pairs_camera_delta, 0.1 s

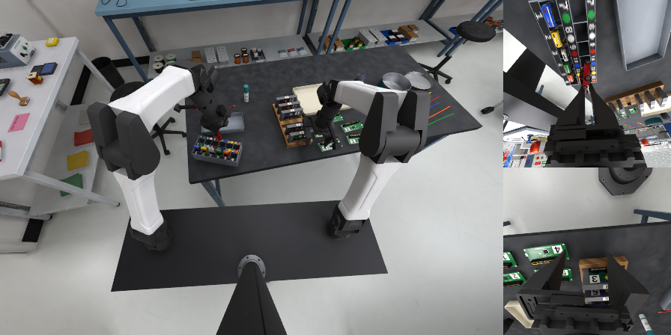R 277 -94 718, -1 44 90, -100 2 -2, 75. L -144 -146 667, 33 44 83, 21 -90 39, 11. Camera 685, 0 -44 -90

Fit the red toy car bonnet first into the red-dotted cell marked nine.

L: position x=-17 y=+0 z=+7 rotation rx=+0.2 ry=-0.1 rz=+0.0 grip=-3
